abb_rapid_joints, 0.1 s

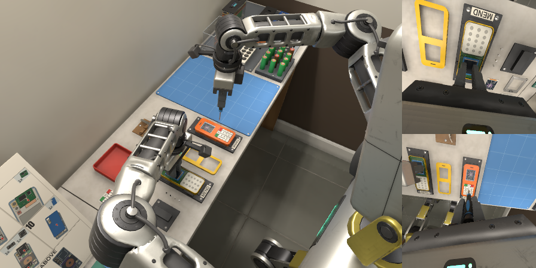R joints 117 36 -107 89 -69 90 17, 480 -179 167, 0 0 -100, 53 -85 0, 16. L joints 103 10 -113 78 108 -73 74, 481 14 31, 0 0 -100, -18 98 0, 14. Torso joints 303. Base. Camera 160 307 759, 38 -48 -79, -76 -65 3
T_ROB_R: MoveAbsJ [116.9,36.5,-106.8,88.5,-68.6,90.4,17.2], vmax, fine, tool0;
T_ROB_R: g_MoveTo 15.8;
T_ROB_L: MoveAbsJ [103.4,9.5,-113.1,78.4,107.9,-72.9,74.1], vmax, fine, tool0;
T_ROB_L: g_MoveTo 13.8;
Set_torso [303.3];
Set_base [0.0,0.0,0.0];

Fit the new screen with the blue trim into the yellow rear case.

T_ROB_R: g_MoveTo 0.0;
T_ROB_L: MoveAbsJ [104.5,9.9,-112.4,79.8,108.2,-73.6,74.9], vmax, fine, tool0;
T_ROB_L: g_MoveTo 39.7;
Set_base [-0.1,0.0,0.0];
